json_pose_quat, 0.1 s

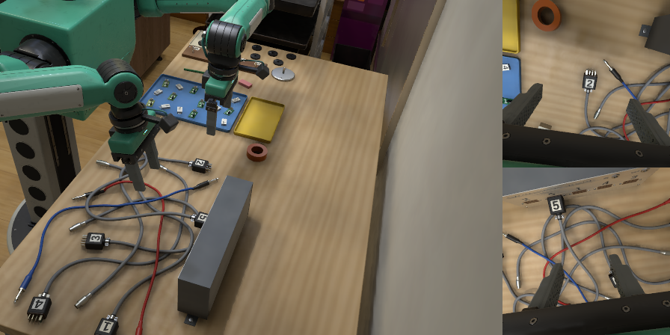R 428 -374 201, 22 0 -98, 0 -100 0, 60. L 491 -98 178, 0 0 -100, 0 -100 0, 110. Camera 753 -1018 888, -13 73 -67, 96 27 11
{"right": {"position": [0.428, -0.374, 0.201], "rotation": [0.002, 0.994, 0.000, 0.109], "gripper": 0.060}, "left": {"position": [0.491, -0.098, 0.178], "rotation": [0.001, -1.000, -0.001, 0.001], "gripper": 0.110}}

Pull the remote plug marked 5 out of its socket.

{"right": {"position": [0.456, -0.343, 0.165], "rotation": [-0.001, 0.985, 0.004, 0.171]}}
